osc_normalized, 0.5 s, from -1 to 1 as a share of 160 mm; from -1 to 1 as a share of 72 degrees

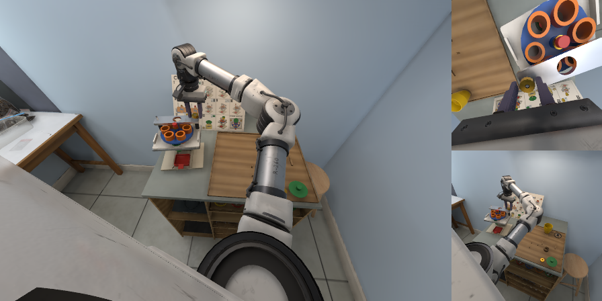R 693 383 1018, 0 0 -100, -30 95 0, 37. Base. Camera 242 33 1400, 61 28 -74, 41 -91 0

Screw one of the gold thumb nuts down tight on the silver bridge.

[0.000, 0.000, 0.000, -0.002, 0.004, 0.507, 0.64, 0.000, 0.000, 0.000]
